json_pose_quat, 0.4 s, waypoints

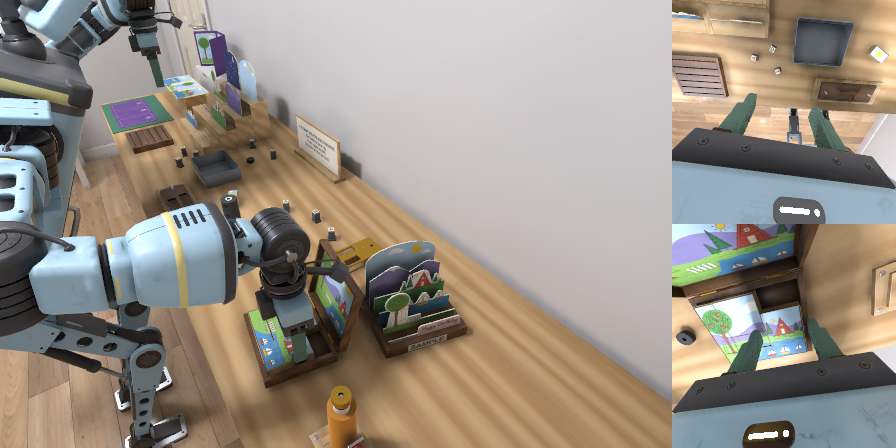R 355 -628 53, -1 -1 -100, -15 -99 1, 63. L 382 200 283, 0 0 -100, -16 -99 0, 74. Base. Camera 203 -1046 605, 41 70 -59, 85 -53 -4
{"right": {"position": [0.355, -0.628, 0.053], "rotation": [0.004, 0.997, -0.076, -0.003], "gripper": 0.063}, "left": {"position": [0.382, 0.200, 0.283], "rotation": [0.001, 0.997, -0.082, -0.001], "gripper": 0.074}, "base": [0.000, 0.000, 0.000]}

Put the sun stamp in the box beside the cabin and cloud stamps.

{"right": {"position": [0.363, -0.579, 0.137], "rotation": [0.006, 0.995, -0.100, 0.011]}}
